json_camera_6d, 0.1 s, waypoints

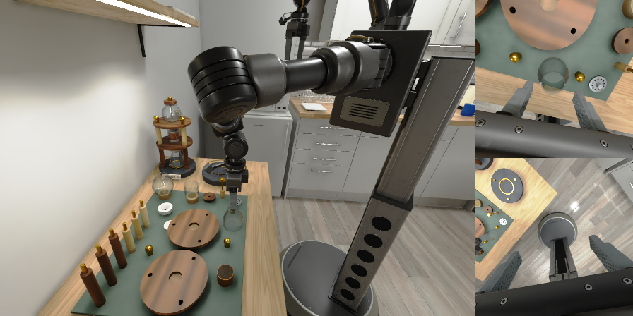R 239 -431 897, -3 88 47, 61 -35 70, 110. L -13 142 732, -3 88 47, 2 -47 88, 64. Base. Camera 1361, 3 -88 -47
{"right": {"position": [0.239, -0.431, 0.897], "rotation": [-0.788, -0.312, 0.530, 0.614, -0.354, 0.705], "gripper": 0.110}, "left": {"position": [-0.013, 0.142, 0.732], "rotation": [-0.999, -0.037, -0.002, 0.015, -0.472, 0.881], "gripper": 0.064}, "base": [0.000, 0.000, 0.000]}

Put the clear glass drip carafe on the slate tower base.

{"right": {"position": [0.240, -0.431, 0.898], "rotation": [-0.789, -0.312, 0.530, 0.614, -0.354, 0.705], "gripper": 0.110}, "left": {"position": [-0.013, 0.144, 0.732], "rotation": [-0.999, -0.044, 0.011, 0.030, -0.469, 0.883], "gripper": 0.064}, "base": [0.000, 0.000, 0.000]}
